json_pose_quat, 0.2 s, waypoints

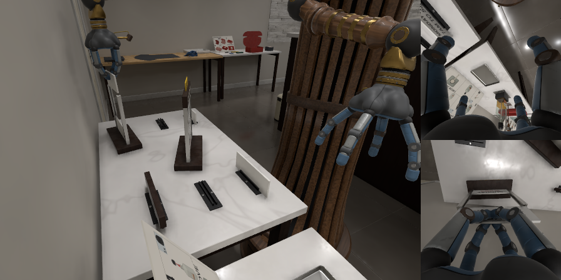R 562 -728 313, 0 5 -100, 90 44 3, 5, tips 0 -11 178, 11 -1 176, -2 13 177, -12 2 178. L 389 206 209, 25 -3 -97, -94 22 -25, 195, tips 0 110 179, 110 0 179, 0 -110 179, -110 0 179. Base. Camera 1022 234 519, -67 -58 -47, -65 76 0
{"right": {"position": [0.562, -0.728, 0.313], "rotation": [0.012, -0.526, -0.850, -0.022], "gripper": 0.005, "thumb": [0.000, -0.011, 0.178], "index": [0.011, -0.001, 0.176], "middle": [-0.002, 0.013, 0.177], "ring": [-0.012, 0.002, 0.178]}, "left": {"position": [0.389, 0.206, 0.209], "rotation": [0.091, -0.618, 0.775, -0.091], "gripper": 0.195, "thumb": [0.000, 0.110, 0.179], "index": [0.110, 0.000, 0.179], "middle": [0.000, -0.110, 0.179], "ring": [-0.110, 0.000, 0.179]}, "base": [0.000, 0.000, 0.000]}

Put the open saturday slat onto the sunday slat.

{"right": {"position": [0.561, -0.730, 0.311], "rotation": [0.011, -0.526, -0.850, -0.022], "gripper": 0.000, "thumb": [-0.003, 0.014, 0.160], "index": [-0.019, 0.010, 0.154], "middle": [0.004, -0.022, 0.149], "ring": [0.025, -0.012, 0.148]}, "left": {"position": [0.389, 0.207, 0.209]}}
